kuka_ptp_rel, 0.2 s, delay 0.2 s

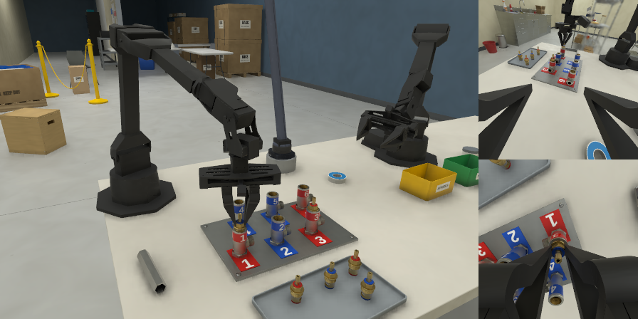R joints 29 9 104 0 66 -139, 394 -284 92, 0 1 -100, -21 -98 -1, 16. L joints 53 -16 147 141 23 34, 251 132 160, 34 -86 -37, -92 -39 6, 66. Camera 918 -468 440, -88 30 -37, 33 95 0

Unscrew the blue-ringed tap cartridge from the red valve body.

R: PTP_REL {A1 0.00, A2 0.00, A3 0.00, A4 0.01, A5 0.00, A6 -4.75}
R: GRIP(11.3)
